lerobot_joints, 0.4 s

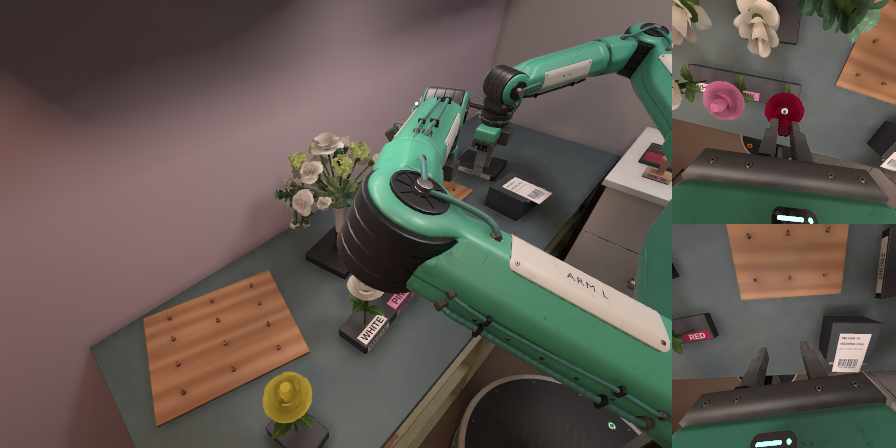R joints 123 61 -117 120 -76 84 -120, 483 -303 195, 1 0 -100, -10 -100 0, 47. L joints 110 12 -98 94 109 -85 74, 531 -50 223, -1 -1 -100, -10 -100 1, 18. Torso joints 508. Base. Camera 350 553 687, 44 -62 -65, -83 -56 -3
{"right_j1.pos": 123.5, "right_j2.pos": 61.2, "right_j3.pos": -117.2, "right_j4.pos": 120.4, "right_j5.pos": -75.7, "right_j6.pos": 84.3, "right_j7.pos": -119.7, "right_grip.pos": 43, "left_j1.pos": 109.7, "left_j2.pos": 12.0, "left_j3.pos": -98.2, "left_j4.pos": 93.9, "left_j5.pos": 109.2, "left_j6.pos": -84.6, "left_j7.pos": 74.1, "left_grip.pos": 16, "t1.pos": 508.2, "forward.pos": 0.0, "left.pos": 0.0, "turn_left.pos": 0.0}

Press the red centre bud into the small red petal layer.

{"right_j1.pos": 123.5, "right_j2.pos": 61.2, "right_j3.pos": -117.2, "right_j4.pos": 120.5, "right_j5.pos": -75.7, "right_j6.pos": 84.3, "right_j7.pos": -119.7, "right_grip.pos": 43, "left_j1.pos": 108.5, "left_j2.pos": 11.6, "left_j3.pos": -98.7, "left_j4.pos": 94.2, "left_j5.pos": 107.9, "left_j6.pos": -83.5, "left_j7.pos": 74.5, "left_grip.pos": 13, "t1.pos": 508.2, "forward.pos": 0.0, "left.pos": -0.1, "turn_left.pos": 0.0}
